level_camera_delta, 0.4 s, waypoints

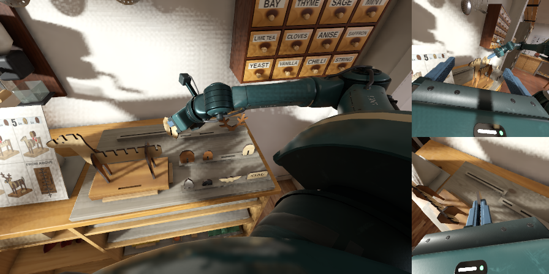R -103 344 431, -63 64 44, 57 0 82, 5. L -490 260 173, 69 -10 72, 72 -1 -69, 110. Base. Head -40 44. Camera 540, 0 69 72, 100 0 0

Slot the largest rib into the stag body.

R366449432500558500496 L500500500 B500500500
